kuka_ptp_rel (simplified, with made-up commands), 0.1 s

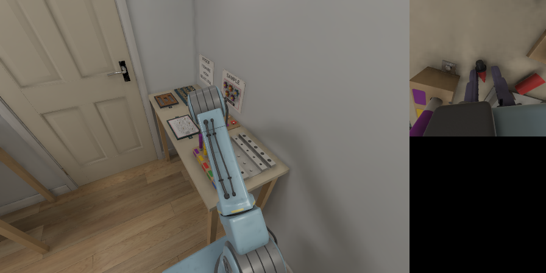R joints 7 53 -18 88 21 46 -87, 634 -167 -8, 12 7 -99, 53 -85 0, 23. Torso joints 492. Camera 15 147 664, 67 -34 -66, -45 -89 0

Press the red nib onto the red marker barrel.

GRIP(8.0)
